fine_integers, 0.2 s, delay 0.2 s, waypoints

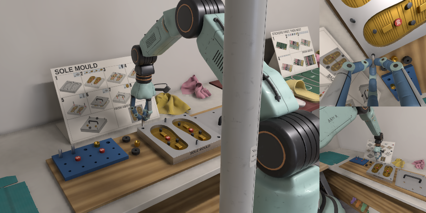R 592 -40 98, 1 1 -100, -50 87 0, 6, tips 0 -10 146, 11 6 146, -10 6 147. Base. Camera -297 527 657, 73 -53 -44, -58 -82 3
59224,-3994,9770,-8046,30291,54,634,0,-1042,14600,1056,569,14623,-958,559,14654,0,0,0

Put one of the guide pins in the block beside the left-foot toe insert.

59154,-3900,9015,-7922,30333,-31,0,0,113,13968,-533,-277,13680,614,-347,13624,12,36,0
